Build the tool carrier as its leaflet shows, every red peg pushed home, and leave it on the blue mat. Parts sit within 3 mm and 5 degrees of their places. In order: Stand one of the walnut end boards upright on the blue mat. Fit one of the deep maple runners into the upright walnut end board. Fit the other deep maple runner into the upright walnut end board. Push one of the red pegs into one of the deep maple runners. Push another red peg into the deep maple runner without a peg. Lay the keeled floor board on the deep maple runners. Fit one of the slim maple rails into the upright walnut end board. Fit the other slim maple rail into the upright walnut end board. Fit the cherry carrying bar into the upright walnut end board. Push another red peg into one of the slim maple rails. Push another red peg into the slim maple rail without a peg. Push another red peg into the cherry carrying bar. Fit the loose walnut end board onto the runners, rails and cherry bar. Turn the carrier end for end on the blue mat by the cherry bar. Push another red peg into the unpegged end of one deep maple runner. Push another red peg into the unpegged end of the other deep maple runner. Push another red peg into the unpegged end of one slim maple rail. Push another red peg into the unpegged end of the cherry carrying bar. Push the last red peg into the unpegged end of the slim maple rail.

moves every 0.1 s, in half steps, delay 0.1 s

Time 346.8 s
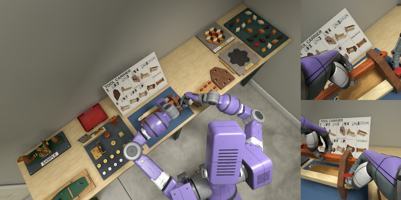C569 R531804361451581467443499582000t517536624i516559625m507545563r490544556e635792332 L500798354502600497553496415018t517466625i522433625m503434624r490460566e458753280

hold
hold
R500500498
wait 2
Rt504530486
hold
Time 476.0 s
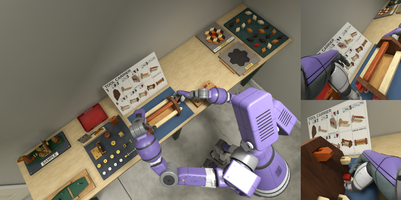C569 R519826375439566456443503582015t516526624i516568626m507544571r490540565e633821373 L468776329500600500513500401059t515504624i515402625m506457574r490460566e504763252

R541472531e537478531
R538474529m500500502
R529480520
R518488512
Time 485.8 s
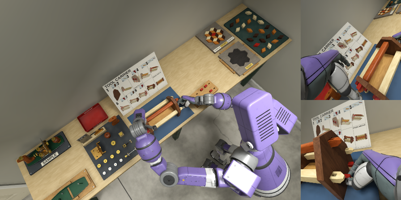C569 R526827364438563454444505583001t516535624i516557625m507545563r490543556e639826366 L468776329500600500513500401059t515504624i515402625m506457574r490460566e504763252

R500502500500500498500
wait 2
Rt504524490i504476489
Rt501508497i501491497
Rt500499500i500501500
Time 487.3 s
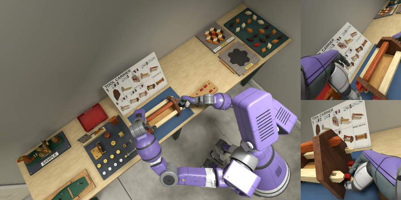C569 R526827364438564454444506583015t515526624i515568626m507543569r490540563e639826366 L468776329500600500513500401059t515504624i515402625m506457574r490460566e504763252

R520482515
R534474524
R540470529m500500501
R538474527
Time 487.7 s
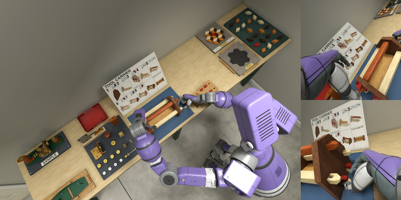C569 R530824367438564454444506583015t515526624i515568626m506543573r490540566e642825368 L468776329500600500513500401059t515504624i515402625m506457574r490460566e504763252

R529482520
R516490512
hold
hold
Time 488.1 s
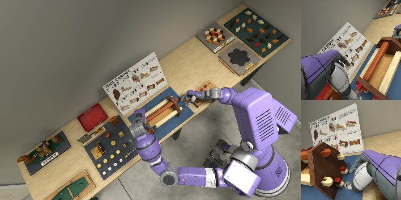C569 R536820371438564454444505583015t515526624i515568626m506543574r490540566e647822372 L468776329500600500513500401059t515504624i515402625m506457574r490460566e504763252

hold
hold
R500480500t500499501i500501500e496492513
R500460500
R500450500
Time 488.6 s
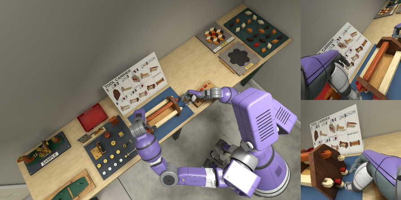C569 R536817372438564454444505583016t515525624i515569626m506543574r490540566e647821373 L468776329500600500513500401059t515504624i515402625m506457574r490460566e504763252

R500456500
R500472500
hold
hold
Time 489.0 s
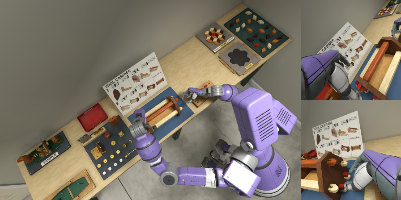C569 R536809372438564454444506583016t515525625i515569626m506543574r490540566e644819376 L468776329500600500513500401059t515504624i515402625m506457574r490460566e504763252

hold
B500501497
B500503487
B500506472
B501509456
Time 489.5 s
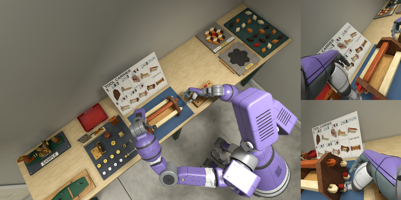C569 R537809372438564455445506583016t515525625i515569626m506543574r490540566e645819376 L469776331500600500512500401059t515504624i515402625m506457574r490460566e504763253

B501512443
B501514434
B501516427
B501516424
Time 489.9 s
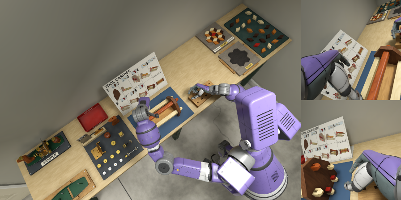C569 R549810381432564464458506591016t515525625i515569626m506543574r490540566e656819369 L476776351500600500497500400059t515504624i515402625m506457574r490460566e498763268

B501516423
B501515428
B501514434
B501512443
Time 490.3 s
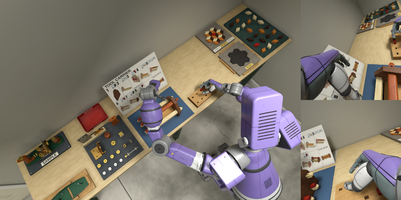C569 R569809391425564480479506598016t515525625i515569626m506543574r490540566e671819355 L491776377500600500475500403059t515504624i515402625m506457574r490460566e495763291

B500509456
B500506470
B500503485
hold
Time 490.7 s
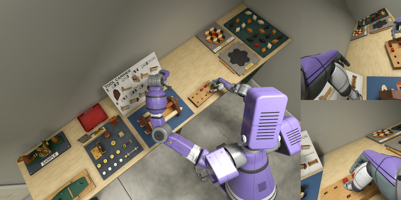C569 R582810394424564490491506599016t515525625i515569626m506543574r490540566e679819345 L502776390500600500463500407059t515504624i515402625m506457574r490460566e496763306

hold
hold
hold
R497500506502490498500 L486500484500496500500
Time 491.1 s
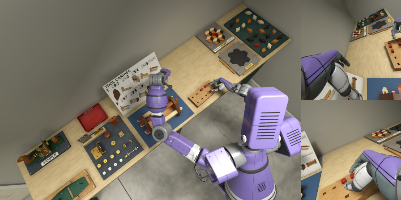C569 R584809394423564491493506600016t515525625i515569626m506543574r490540566e679819344 L504776392500600500462500408059t515504624i515402625m506457574r490460566e496763307

R492502515505478493500 L469500466500490500500
R485504522507466489500 L448500445500484500500
R482504529509458489500 L436500430500480500500
R480504533510452486500 L426500420500476500500
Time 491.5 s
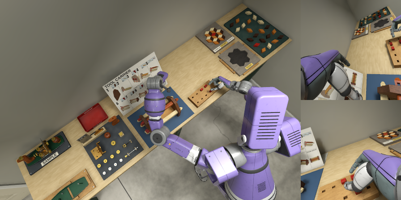C569 R582810397428567482479504598016t515525625i515569626m506543574r490540566e680815349 L498776386500600500468500405059t515504624i515402625m506457574r490460566e493764300

R481504535512450486500 L424500416500474500500
R480508533512450486500 L421500414500474500500
R480516529510454488500 L421500412500474498500
R486530518507468491500 L421498412500474498500e485490409
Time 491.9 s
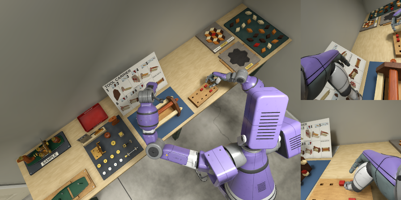C569 R579812403444575465447500585016t515525625i515569626m506543574r490540566e675807359 L483776369500600500485500401059t515504624i515402625m506457574r490460566e486766283

R493538509503484495500 L421500412498474500500
R500528502 L426500418498476500500
L433500425500478500500
L447500441500484500500
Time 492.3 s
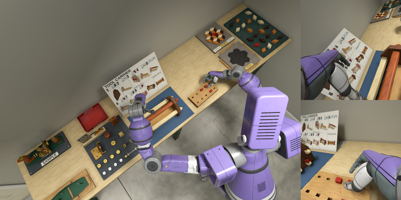C569 R577818405453578459435500576016t515525625i515569626m506543574r490540566e670806362 L466776351500600500504500400059t515504624i515402625m506457574r490460566e484764265

L460500457500488500500
L479500479
L493500495498498500500
L500500500
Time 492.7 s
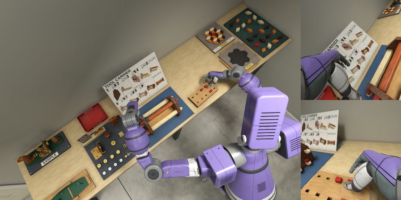C569 R577818405453579460435500576016t515525625i515569626m506543574r490540566e670806361 L458776341500600501513501401059t515504624i515402625m506457574r490460566e484762257

hold
R500502500
R504514501
R508528503
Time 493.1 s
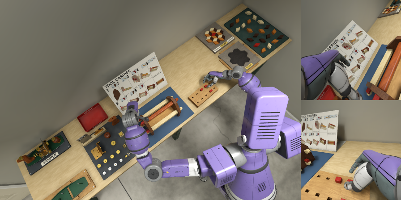C569 R577818405453579460435500576016t515525625i515569626m506543574r490540566e670806361 L458776341500600500513500401059t515504624i515402625m506457574r490460566e484762258

R508532503500502500500
R504528501
R502518500
R500506500
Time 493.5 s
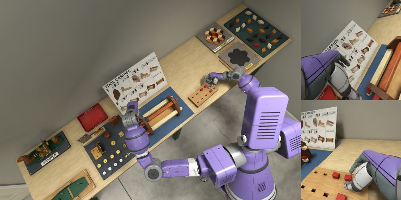C569 R579824406453579460436500577016t515525625i515569626m506543574r490540566e671808359 L458776341500600500513500401059t515504624i515402625m506457574r490460566e484762258

Ri500499500
hold
Rt500505500i500496500
Rt500507500i500494500
Ri500494500
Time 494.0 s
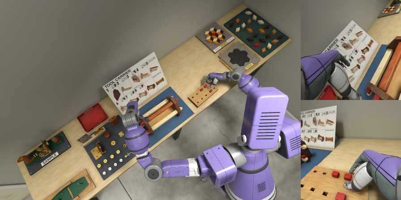C569 R579825406453579460436500577015t516526625i516568626m506543574r490540566e671808359 L458776341500600500513500401059t515504624i515402625m506457574r490460566e484762258

Rt499506499i500493499
Rt499506500i501493500
Rt499505500
Rt499505498i500495498
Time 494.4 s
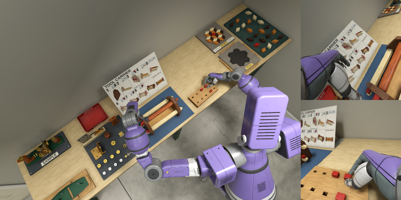C569 R579825406453579460436500577003t516533625i516560626m506543574r490540566e671808359 L458776341500600500513500401059t515504624i515402625m506457574r490460566e484762258

Rt501517493i503483493m500500498r500501498
Rt502524490i504477489m500500497r500500497
Rt501515494i502486494m500500497r500500497
Rt501513495m500500497r500500497
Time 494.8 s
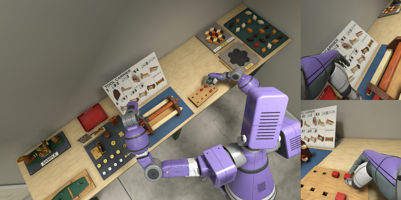C569 R579825406453579460436500577001t516535624i517558625m506544572r490540563e671808359 L458776341500600500513500401059t515504624i515402625m506457574r490460566e484762258

Ri502487495m500500497r500500497
Rm500500497r500500497
hold
Rm500500497r500501497
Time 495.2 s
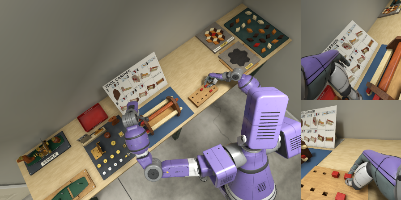C569 R579825406453579460436500577002t516535624i516558625m506544568r490540560e671808359 L458776341500600500513500401059t515504624i515402625m506457574r490460566e484762258

R500496500
R500480500
R498462500m500500497r500501499
R496444499
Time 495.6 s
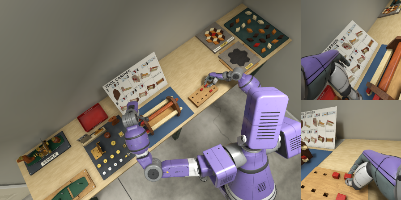C569 R579822406453579460436500577002t516535624i516558625m506544566r490541557e671808360 L458776341500600500513500401059t515504624i515402625m506457574r490460566e484762258

R485438494
R449448483498502500500t502514496m500501499r500501499
R411466468496502503500
R389478461494504503500
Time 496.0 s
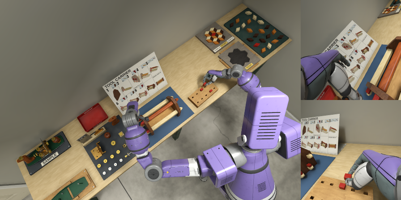C569 R572811403452578460436501577002t516535624i516558625m506544563r490543556e668804363 L458776341500600500513500401059t515504624i515402625m506457574r490460566e484762258

R387478459494504503500
R389478461494506503500
R389478461494506503500
R389478461494506503500t502516494i502485494
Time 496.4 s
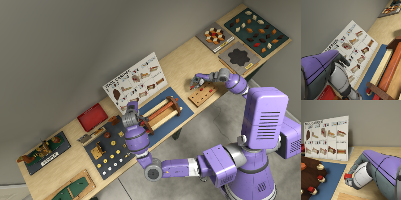C569 R548807395449575458439503579002t516535624i516558625m506545563r490543556e650804366 L458776341500600500513500401059t515504624i515402625m506457574r490460566e484762258

R389478459495504505500t503519493i503482493
R393482459495504505500t503522491i503479491
R406490463496504503500t503525490i504476489
R422500464t504527488i503472486
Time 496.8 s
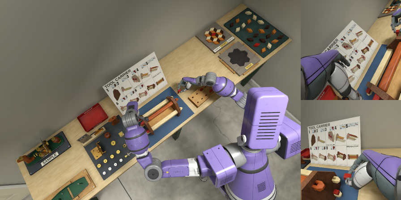C569 R526802387447572456441505580001t516536624i519558625m506545563r490543556e632801365 L458776341500600500513500401059t515504624i515402625m506457574r490460566e484762258

R448508473t504530486i504470484
R475508483t504527488i505473487
R493504495t503519493i503481492m500501499
Rt502513496i502487495r500501499e505498503
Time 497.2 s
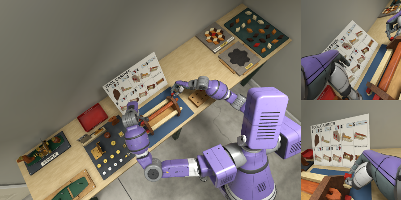C569 R516803382446572457441505581001t516536624i516558625m506545563r490543556e622800362 L458776341500600500513500401059t515504624i515402625m506457574r490460566e484762258

hold
hold
R493506493502498500500m500499500r500500501
R488510488504498499500
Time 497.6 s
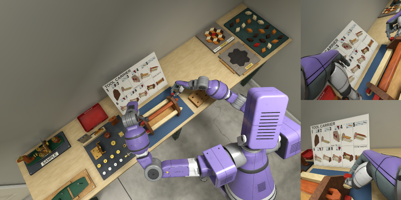C569 R516803382446572457441505581003t517535624i516558625m506546562r490544555e622800362 L458776341500600500513500401059t515504624i515402625m506457574r490460566e484762258

R490514489504498497500
R495514495504500497500
hold
Rt501516494i503485494
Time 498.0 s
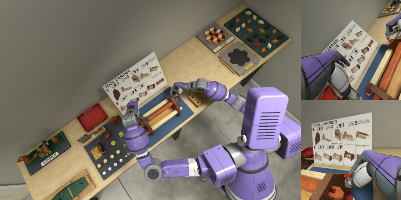C569 R515806380447574458441503581002t518535624i516558625m506545562r490544556e621800361 L458776341500600500513500401059t515504624i515402625m506457574r490460566e484762258

Rt501519493i503482493
Rt501522491i503479491
Rt501526489i504474488r500499500
R500498498502498500500t502529487i504471485
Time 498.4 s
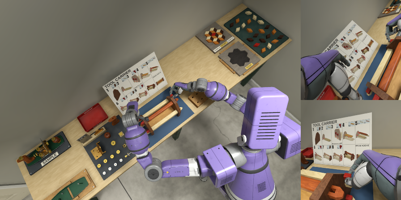C569 R515806380447574458441503581001t517536624i520558625m506545562r490544556e621800361 L458776341500600500513500401059t515504624i515402625m506457574r490460566e484762258

R502490498502498502500t504527488i501472486
R502496498502498502500t505519492i502480491r500500499
R500508498502498500500t505513495i502487495
R500510498t504513496
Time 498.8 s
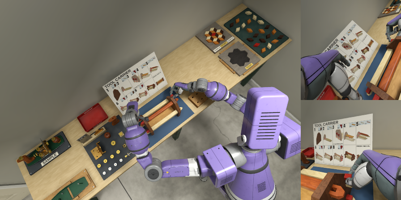C569 R515805380447574459440502580001t515535624i516558625m506545562r490543556e622800361 L458776341500600500513500401059t515504624i515402625m506457574r490460566e484762258

R500508498502500498500t502515495i502485494
Rt501518494i503482493
Rt501522491i503479491
R498506498t502527488i504475488r500500501
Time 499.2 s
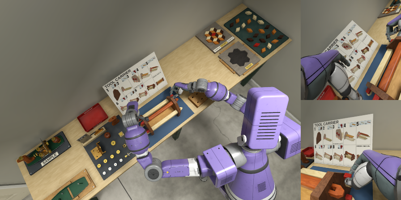C569 R515806380448575460440501580002t518535624i518558625m506545562r490543555e622801361 L458776341500600500513500401059t515504624i515402625m506457574r490460566e484762258

R496498503t502529487i500471485
R495490505502498498500t507526488i496473485
R497500505503498495500t511528487
R498508502503498495500t511522491i502479490r500500499
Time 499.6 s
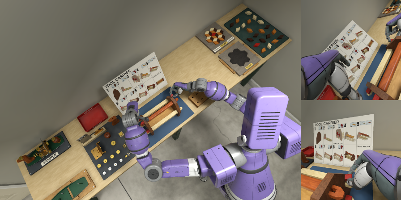C569 R514805380449576460439501579001t512536623i517558625m506545562r490543556e621800361 L458776341500600500513500401059t515504624i515402625m506457574r490460566e484762258

R500510500t508514495i501487495m500501500
Rt506517494i501484494
R498502500t503515495i500485494
Rt501513495i501487495
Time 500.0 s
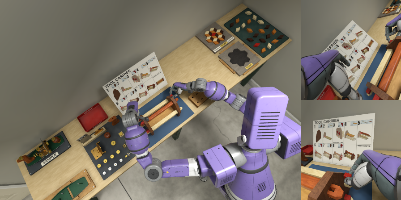C569 R514807380450577460439501579002t519535624i517558625m506546562r490543555e620799361 L458776341500600500513500401059t515504624i515402625m506457574r490460566e484762258

R500498500t501513496
R500492500
R500484500
hold
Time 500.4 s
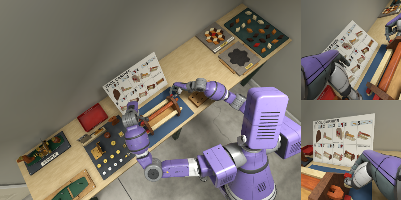C569 R514806380450577460439501579003t519535624i516558625m506546562r490543555e620799362 L458776341500600500513500401059t515504624i515402625m506457574r490460566e484762258

hold
R500500500t500514495m500499501r500500501
hold
hold
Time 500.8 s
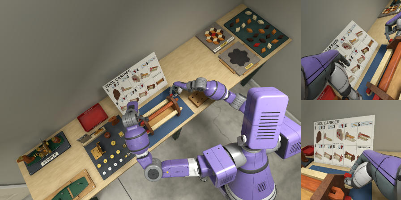C569 R514805380450577460439501579002t519535624i516558625m506545562r490543555e620798362 L458776341500600500513500401059t515504624i515402625m506457574r490460566e484762258

hold
R503502495504498497500
R505506491506496497500
R503508494506496497500t499513495
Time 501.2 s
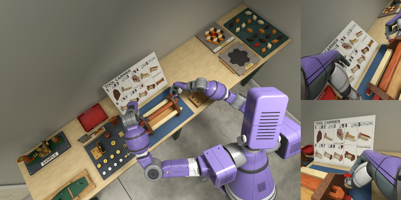C569 R514805380452578461438501578002t519535624i516558625m506545563r490543556e620798362 L458776341500600500513500401059t515504624i515402625m506457574r490460566e484762258

R501512496503498495500
hold
Rt499515495i502485494
Rt499513496i502486495
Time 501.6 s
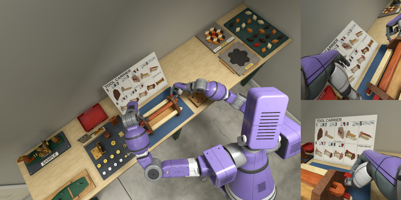C569 R515806379454580462437500578002t518535624i516558625m506545563r490543556e620798362 L458776341500600500513500401059t515504624i515402625m506457574r490460566e484762258

Rt499516495i503483494
Rt500521492i504479491
R498496500t501525490i505476489
R498488500t501528488i505473487
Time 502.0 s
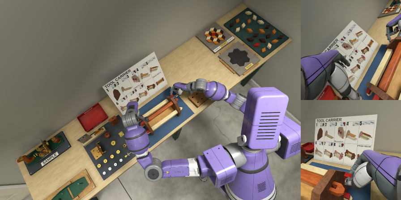C569 R515806379454580462437500578001t518535624i516558625m506545563r490543556e620798362 L458776341500600500513500401059t515504624i515402625m506457574r490460566e484762258

Rt501526489i505474488
R500494498t499518493i503482492m500501499r500501499
Rt499512496i502486495
hold
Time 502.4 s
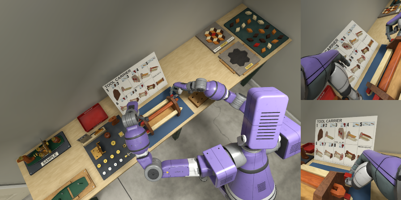C569 R515804379454580462437501578002t517535624i516558625m507545562r490544555e620797362 L458776341500600500513500401059t515504624i515402625m506457574r490460566e484762258

Rr500499500
Rm500500501
R499502504502502500500
R495504511502504500500
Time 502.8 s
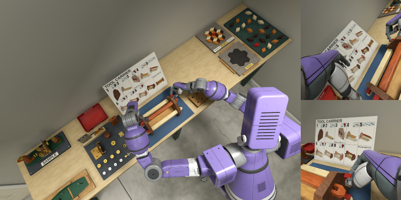C569 R515804379454580462437500578002t516534624i516558625m507546562r490543555e620797362 L458776341500600500513500401059t515504624i515402625m506457574r490460566e484762258

R493506511504506497500
R495510505
R496512501504502497500
R500508500502500498500
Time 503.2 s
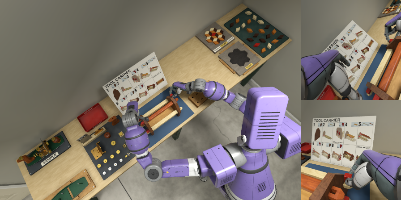C569 R514806381454581465439500579002t516534624i516558625m507545563r490543555e619797362 L458776341500600500513500401059t515504624i515402625m506457574r490460566e484762258

hold
R500500500
hold
hold
